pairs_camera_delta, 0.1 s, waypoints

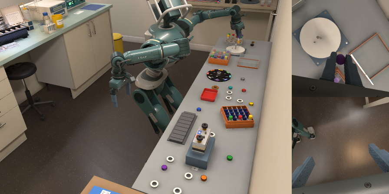R -117 6 1317, 5 83 55, -47 50 -72, 110. L 695 -455 1996, 35 72 60, 30 52 -80, 17. Base. Camera 915, -5 -83 -55

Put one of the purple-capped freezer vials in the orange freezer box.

R: position x=+0 y=+0 z=+0 | L: position x=-14 y=+57 z=-86 rotation rx=-0.5 ry=-2.4 rz=-1.4 grip=-5 | base forward=+0 left=-1 turn_left=-0.1
